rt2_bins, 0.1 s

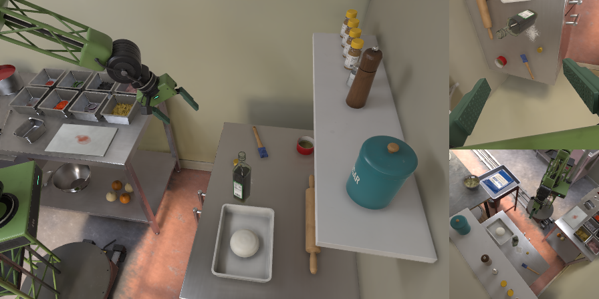R 804 -67 487, 48 -4 -87, -84 25 -48, 104. Camera 743 -812 1141, 17 63 -75, 95 -30 -4

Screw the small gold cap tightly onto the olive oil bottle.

0 131 129 120 121 128 141 0
